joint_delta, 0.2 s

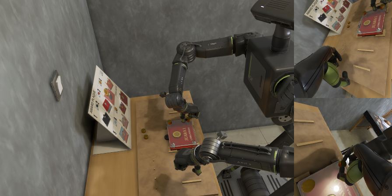R joints 87 11 -108 83 -69 101 36, 383 -72 47, 0 0 -100, -82 -57 -1, 8, tips 18 31 106, 18 63 108, 7 45 62, -10 42 56, -22 42 51. L joints 113 75 -123 110 105 -42 -21, 450 295 130, 0 -2 -100, -69 73 -1, 21, tips 17 -21 107, 17 -72 108, 6 -44 74, -10 -40 67, -22 -39 60. Torso joints 420. Base. Camera 550 970 992, 2 -80 -59, -99 6 -11

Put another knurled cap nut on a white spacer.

R485544519480564442645492t500505498i501493497m500500500r500500500l501499500 L498499499500499502500501t501500500m500500500r500500500l500500500 T501 B500500500
